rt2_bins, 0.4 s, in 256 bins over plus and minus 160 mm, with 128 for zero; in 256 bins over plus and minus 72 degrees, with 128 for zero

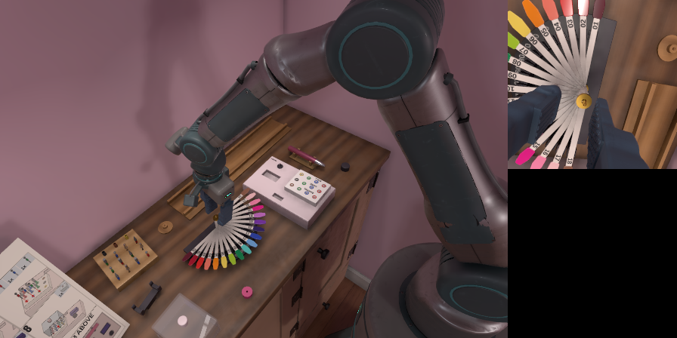R 555 131 94, 13 0 -99, 99 -5 13, 33. Camera 112 413 768, 49 -48 -73, -74 -67 -6

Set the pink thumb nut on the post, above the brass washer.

0 86 144 142 126 131 165 162
